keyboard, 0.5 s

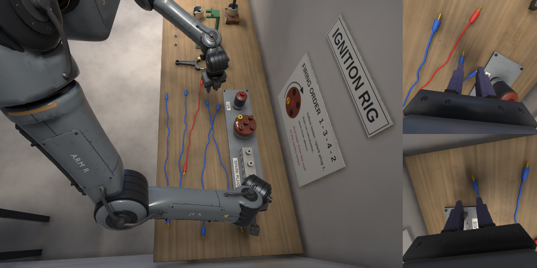R 209 803 83, 12 98 -17, -99 10 -13, 28. L 95 810 622, 2 98 18, 94 -8 33, 28. Base. Camera 925, 5 90 43, 100 -6 0

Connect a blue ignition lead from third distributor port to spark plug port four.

R> a4 f54 s29 k1 q8 j4 L> a13 f48 s10 i1 e6 j4
